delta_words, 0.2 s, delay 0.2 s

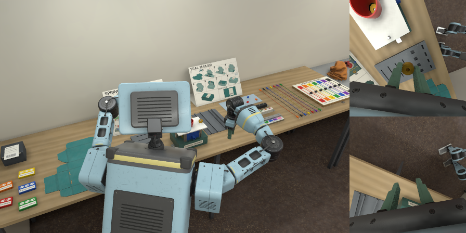R 306 1023 1247, 0 100 -1, -46 0 -89, 38. L -65 985 1317, -1 100 0, -27 -1 -96, 26. Base. Camera 2002, -1 58 81, 100 1 0

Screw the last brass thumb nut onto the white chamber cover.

R right 0 L right 44 down 6 away 38 ccw 16 close 12
